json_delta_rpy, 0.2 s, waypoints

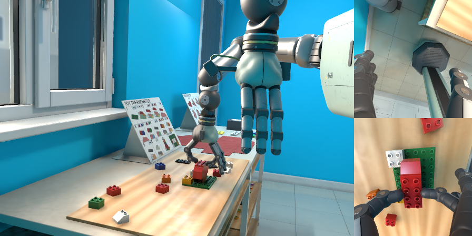R 466 -259 73, 5 -2 -100, -96 27 -6, 26, tips 0 -24 127, 23 78 145, 0 20 129, -23 77 145. L 395 290 279, 0 0 -100, 0 -100 0, 126, tips 0 76 145, 23 -74 147, 0 -74 147, -23 -74 147. Base. Camera 501 863 373, 5 -99 -12, -100 -6 5

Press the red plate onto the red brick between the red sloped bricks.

{"right": {"position": {"x": 0.4, "y": 0.1, "z": -2.5}, "rotation": {"roll": 0.0, "pitch": 0.1, "yaw": 0.0}, "grip": 0.28, "thumb": {"thumb_x": 0.0, "thumb_y": -6.8, "thumb_z": 0.5}, "index": {"index_x": 0.0, "index_y": 4.0, "index_z": -2.0}, "middle": {"middle_x": 0.0, "middle_y": 6.2, "middle_z": 0.5}, "ring": {"ring_x": 0.0, "ring_y": 4.6, "ring_z": -2.0}}, "left": {"position": {"x": -0.6, "y": 0.1, "z": 0.4}, "rotation": {"roll": 0.0, "pitch": -0.1, "yaw": 0.0}}, "base": {"forward": -0.2, "left": 0.1, "turn_left": 0.0}}
